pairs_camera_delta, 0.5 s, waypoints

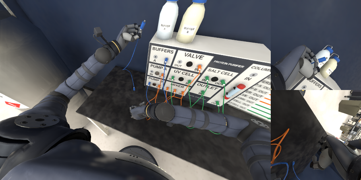R 8 100 548, -20 -34 92, -73 67 9, 21, tips 17 21 106, 17 72 108, 6 44 74, -10 40 66, -21 39 60. L 35 -282 425, 99 -11 -10, 7 93 -37, 0, tips 18 -36 106, 19 -51 108, 7 -45 63, -10 -43 56, -22 -41 51. Base. Head 21 52. Camera 618, 0 -62 -78

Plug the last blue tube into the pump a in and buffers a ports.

R: position x=-41 y=+23 z=+35 rotation rx=-10.9 ry=+4.1 rz=+27.6 grip=+1 thumb thumb_x=+0 thumb_y=+0 thumb_z=+0 index index_x=+0 index_y=+1 index_z=+0 middle middle_x=+0 middle_y=+0 middle_z=+0 ring ring_x=+0 ring_y=+0 ring_z=+0 little little_x=+0 little_y=+0 little_z=+0 | L: position x=+21 y=+4 z=-120 rotation rx=-25.4 ry=+15.9 rz=+3.2 grip=+1 thumb thumb_x=+1 thumb_y=-8 thumb_z=-4 index index_x=+2 index_y=+8 index_z=-5 middle middle_x=+0 middle_y=+0 middle_z=+0 ring ring_x=+0 ring_y=+0 ring_z=+0 little little_x=+1 little_y=+0 little_z=+1 | base forward=+0 left=+0 turn_left=+0.0
